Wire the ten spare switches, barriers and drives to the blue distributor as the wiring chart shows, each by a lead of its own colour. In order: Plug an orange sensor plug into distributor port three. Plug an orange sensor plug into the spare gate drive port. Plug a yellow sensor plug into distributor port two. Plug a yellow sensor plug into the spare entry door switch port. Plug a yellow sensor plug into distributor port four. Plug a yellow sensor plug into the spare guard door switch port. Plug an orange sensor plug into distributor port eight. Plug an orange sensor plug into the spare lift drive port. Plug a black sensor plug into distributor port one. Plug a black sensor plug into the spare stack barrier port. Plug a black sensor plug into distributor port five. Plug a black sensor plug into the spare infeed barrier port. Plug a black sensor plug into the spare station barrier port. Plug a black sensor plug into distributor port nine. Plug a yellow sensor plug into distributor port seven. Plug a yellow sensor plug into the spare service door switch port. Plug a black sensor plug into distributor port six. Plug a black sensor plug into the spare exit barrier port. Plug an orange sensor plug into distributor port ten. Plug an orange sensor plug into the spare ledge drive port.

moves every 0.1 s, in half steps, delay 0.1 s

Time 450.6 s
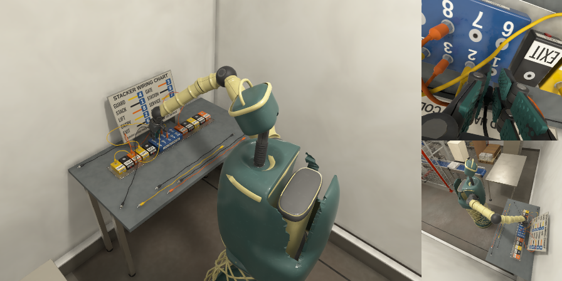C539 R406817653474593525432501426013e521696630

R503516497
R500510497499500499500
R501508499497500497500
R501504499493500493500
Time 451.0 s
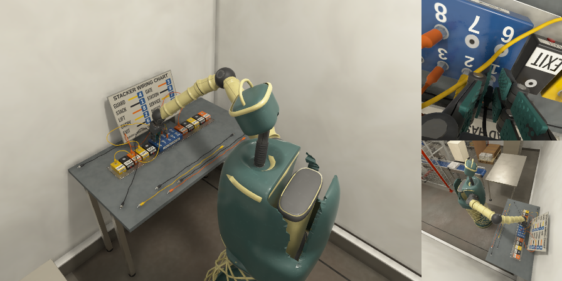C539 R407821653474594524432500426014e520698630

R503504497490500488500
R503504497485500483500
R503506497484500482500
R503510497488500489500
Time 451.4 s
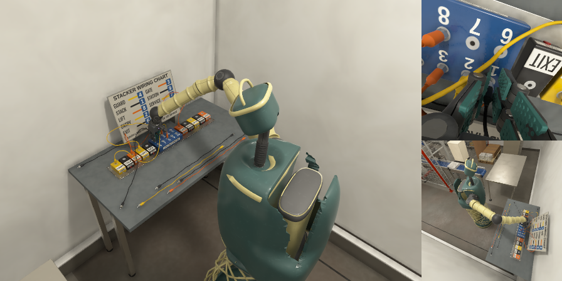C539 R407820653482597517432501426014e519701631

R503514497
R504516498
R501518501e494518503
R501522501e499520504
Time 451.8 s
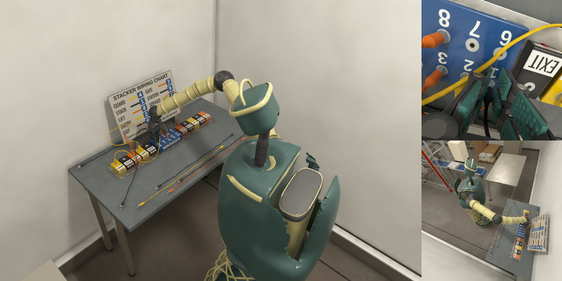C539 R407821653484598514433500426013e518703631

R501524501
R501518501
hold
R500516500498500496500
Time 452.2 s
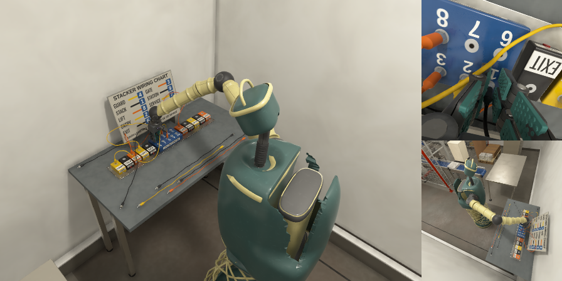C539 R407822653484598514433500426013e518704632

hold
hold
R501508501
R501502501497500497510
R501500501497500497507
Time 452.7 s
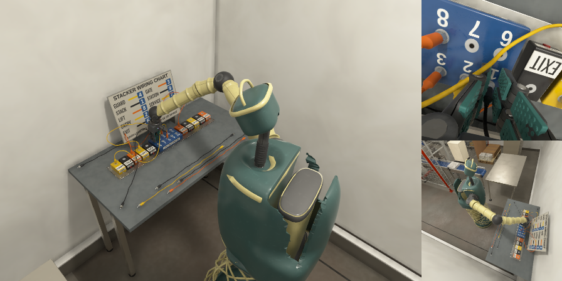C539 R407822653485598514433500426013e518704631

hold
R500496497501500499500
R500494497
R500480497
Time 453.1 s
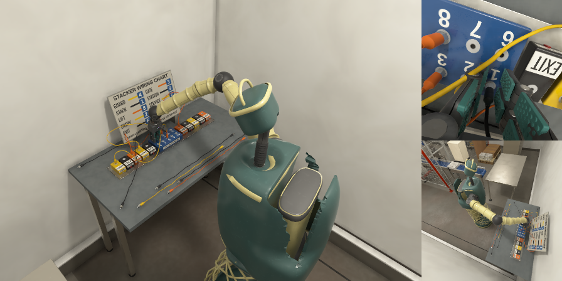C539 R407822653486598513433500426021e518704631

R503460497
R505430491499502501500e526466502
R502410480494506500539e530460501
R494418448483518498500e515466495
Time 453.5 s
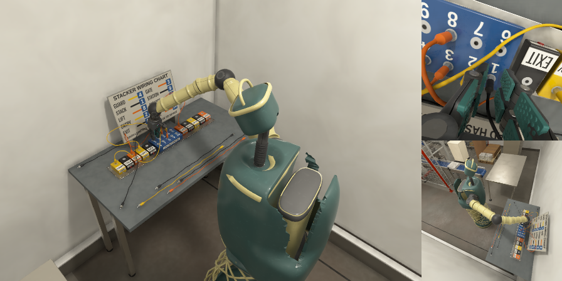C539 R408813653486598513432500426021e521699631

R485436417469532498500e503480494
R479462400462538497500e494496495
R476480395459542497500e491508497
R476488392458544498500e490516502
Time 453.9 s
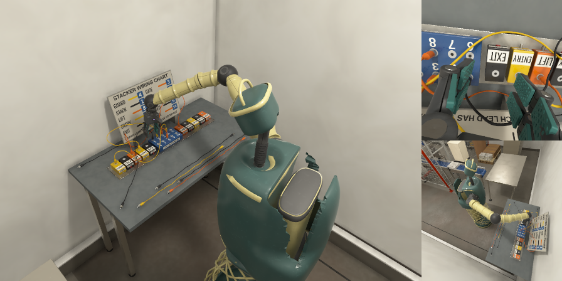C539 R405799637488599497419488443060e522694630

R476486392458544498500e496516504
R476486392456542497500e497520506
R476486392455542498500e499520507
R474488390456544500500e505522510
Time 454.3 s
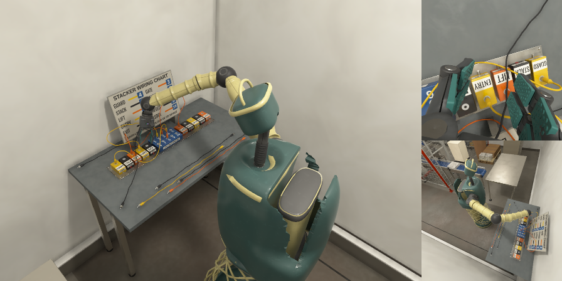C539 R400795614485594471405478478060e521697630

R474488390458544498500e506526511
R474494382455540498500
R472502375453536497500
R471516374455526496500e482560508
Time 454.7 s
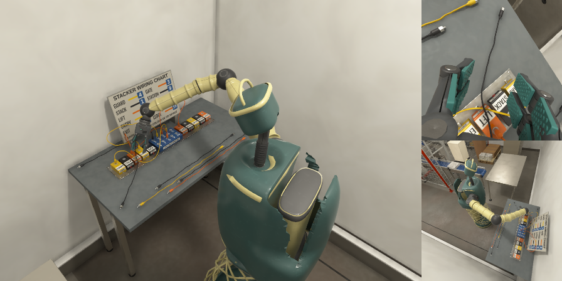C539 R395793589474582449404479516060e521701632

R471528374455516496500e472582506
R474544376457504496500e460602501
R475554380462492497500e452616493
R478566383466484498500
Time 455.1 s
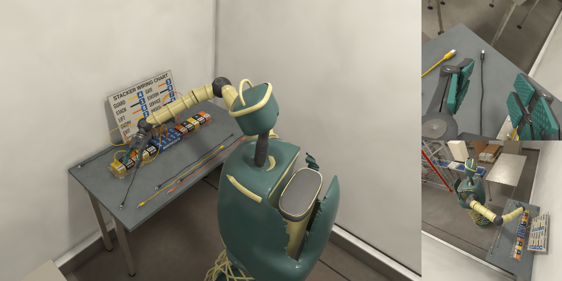C539 R389798562470563429406492533060e514716632

R478572392469478501500
R483568401473478499500
R485558417476480499500e448600459
R490542438483486500500e461578466
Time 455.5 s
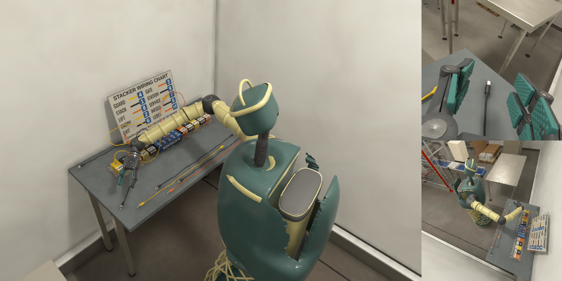C539 R385813539483546413402500519060e500740625

R495528459489492500500
R497512480494496500500
hold
hold
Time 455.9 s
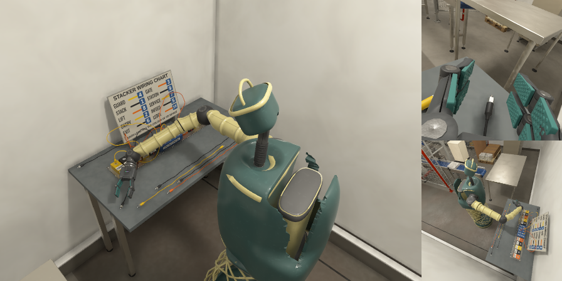C539 R383819529490537408401501511060e494752620

hold
R497510497500502500462
R493522496500504500500
R489534495500508500500
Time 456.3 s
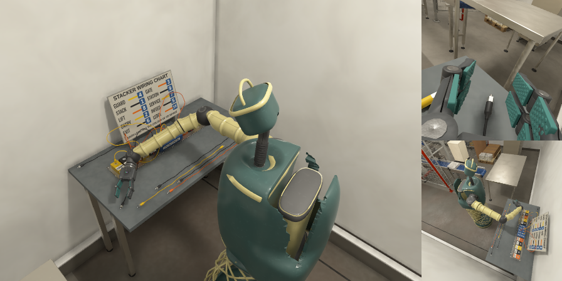C539 R383821529489537408401501512048e493752619

R486538492500510500500
R491536492
R496530496500504500500
R497526500
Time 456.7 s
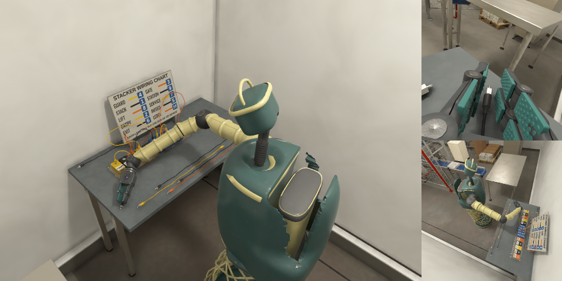C539 R380828528485537408401501517022e492757617

R500522500
Re503512500
hold
R500502500501500501478
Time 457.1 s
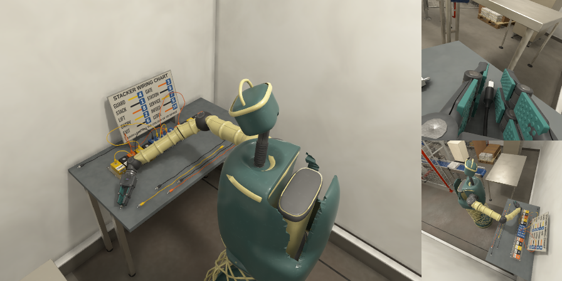C539 R380832528484537408402501518022e492760617

hold
hold
hold
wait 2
R503484508
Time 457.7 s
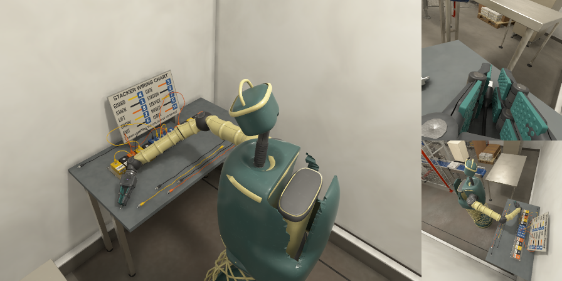C539 R380832528484537409402501518014e492761617

R505466521
R504440537
R504422548504496501500e519444523
R500406561517486508500e510414518
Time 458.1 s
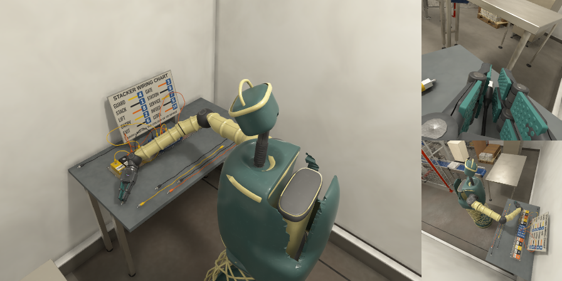C539 R381825533483537409402501518014e495755620

R496398565529476513500e493392504
R489398567539470517500e487384493
R485402566543468521500e484386485
R484404567546466521500e485388478
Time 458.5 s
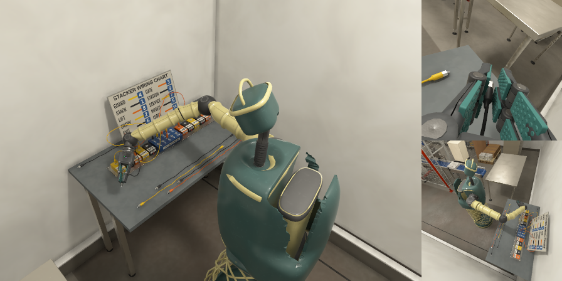C539 R380804547492553416401489502014e495734622

R484400567546466521500
R484402567546466521500
R485402566546466521500e493402469
R484402567546466521500e499408469
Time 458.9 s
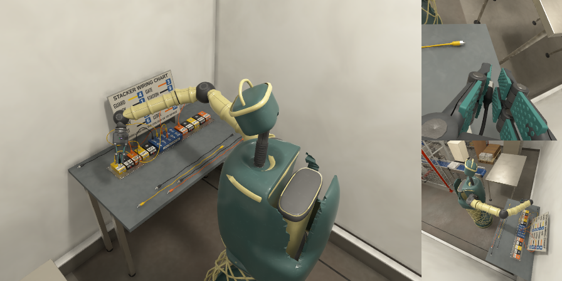C539 R377783562499577437407476472014e493710617

R485404568546466521500e502412469
R484402567547466523500e506416470
R482400566547466523500e510420471
R482402568546468521500e515424473
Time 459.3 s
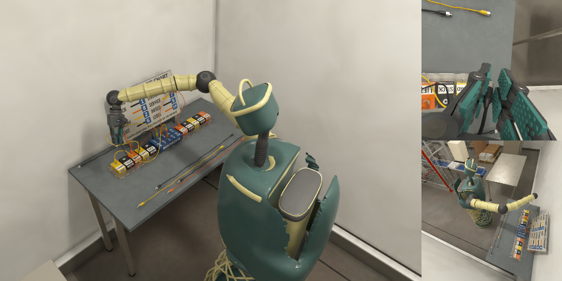C539 R373762576496594465423475442014e494692611

R482408574547472523500e519430477
R478434587550484523500
R479470598552498521500
R481524593547510520500e511470488
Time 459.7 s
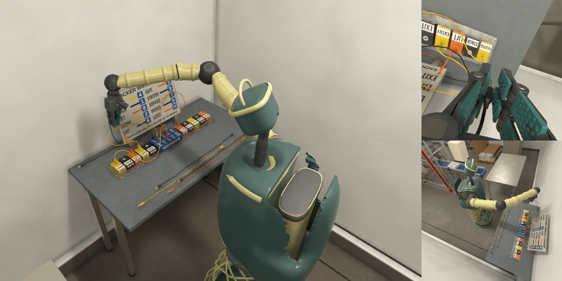C539 R369743593483599498439488422014e498677606

R487572575537516519500e500494497
R494608541522512512500e492516503
R504624507e485530508
R510630493e482538510
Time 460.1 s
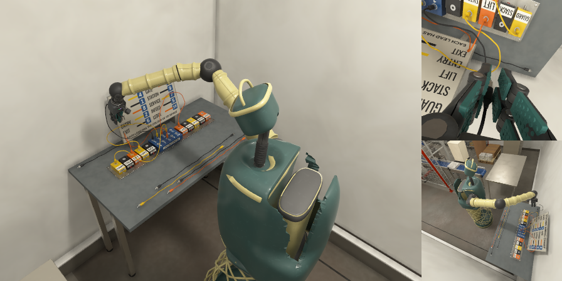C539 R366756609473593525433500426014e499675605

R511630491e478546512
R511630491e476550511
R511626491e475550506
R510614490500498500500e475548504
